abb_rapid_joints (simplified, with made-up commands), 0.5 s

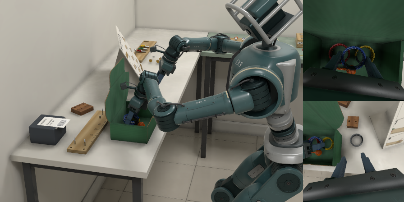R joints 73 53 -67 116 -114 83 43, 501 -199 938, 44 12 -89, 26 -97 0, 43. L joints 71 13 -76 82 -129 85 59, 558 2 849, 38 -5 -92, -12 -99 0, 66. Torso joints 335. Base. Camera 34 1705 1739, 23 -88 -41, -97 -25 0
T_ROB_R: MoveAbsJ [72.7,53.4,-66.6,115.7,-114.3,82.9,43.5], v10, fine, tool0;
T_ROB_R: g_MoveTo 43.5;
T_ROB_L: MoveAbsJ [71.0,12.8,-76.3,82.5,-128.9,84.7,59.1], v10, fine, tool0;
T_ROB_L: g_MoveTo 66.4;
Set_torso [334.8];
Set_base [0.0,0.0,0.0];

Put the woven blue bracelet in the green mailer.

T_ROB_L: MoveAbsJ [70.5,12.8,-76.6,82.1,-129.4,84.0,59.1], v20, fine, tool0;
T_ROB_L: g_MoveTo 77.3;
